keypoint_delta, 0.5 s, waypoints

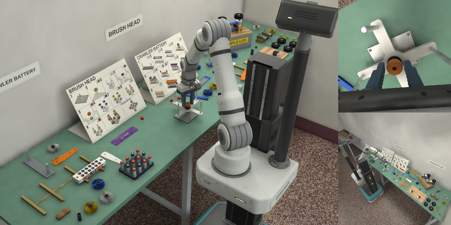R 94 1163 1720, 0 100 0, -83 0 -56, 38. Base. Camera 1239, 0 58 82, 100 0 0

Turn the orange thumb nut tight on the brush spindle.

R500500500482500512518501488 B500500500
